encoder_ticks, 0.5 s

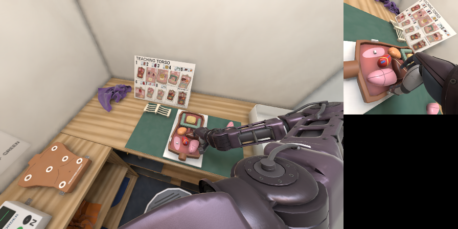R joints 47 83 -101 135 -1 -52 93, 317 -266 96, 0 1 -100, 100 -2 0, 37, tips 13 5 104, 12 72 105, 6 37 56, -9 35 49, -19 34 44. Torso joints 763. Base. Camera 118 -33 676, 56 -24 -79, -40 -91 0
2583,2992,903,3583,2039,1456,3104,37,13,5,104,12,72,105,6,37,56,-9,35,49,-19,34,44,763,0,0,2048

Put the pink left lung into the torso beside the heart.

2569,2983,971,3553,2181,1204,3397,36,13,6,104,12,72,105,6,37,62,-9,33,54,-18,33,48,763,0,0,2048
